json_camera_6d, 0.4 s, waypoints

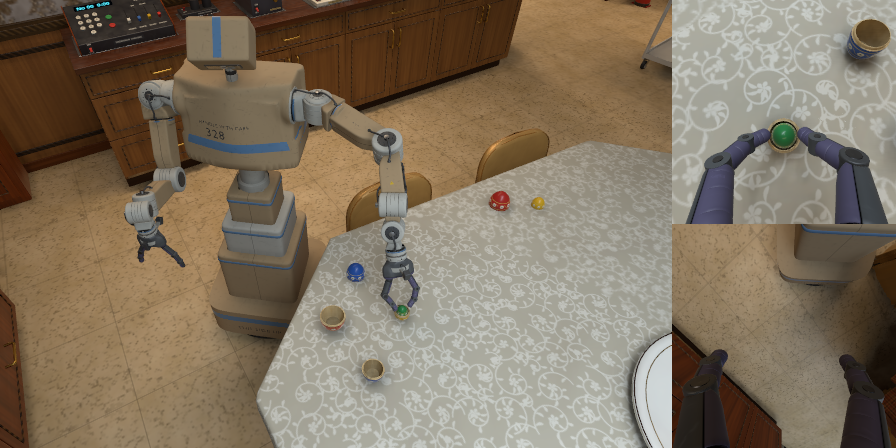R -595 128 1556, 1 70 72, 99 11 -12, 126, tips 0 -74 146, 0 74 147. L 196 238 1350, 15 95 28, -96 21 -19, 31, tips 0 24 146, 0 -23 147. Base. Camera 1191, -1 -70 -71
{"right": {"position": [-0.595, 0.128, 1.556], "rotation": [0.158, -0.709, 0.688, 0.987, 0.106, -0.119], "gripper": 0.126, "thumb": [0.000, -0.074, 0.146], "index": [0.000, 0.074, 0.147]}, "left": {"position": [0.196, 0.238, 1.350], "rotation": [0.239, 0.241, -0.941, -0.959, 0.208, -0.190], "gripper": 0.031, "thumb": [0.000, 0.024, 0.146], "index": [0.000, -0.023, 0.147]}, "base": [0.000, 0.000, 0.000]}

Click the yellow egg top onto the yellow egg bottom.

{"right": {"position": [-0.594, 0.128, 1.556], "rotation": [0.158, -0.708, 0.688, 0.987, 0.106, -0.118], "gripper": 0.126, "thumb": [0.000, -0.074, 0.146], "index": [0.000, 0.074, 0.147]}, "left": {"position": [0.198, 0.216, 1.333], "rotation": [0.303, 0.226, -0.926, -0.935, 0.260, -0.243], "gripper": 0.057, "thumb": [0.000, 0.037, 0.146], "index": [0.000, -0.036, 0.147]}, "base": [0.000, 0.000, 0.000]}
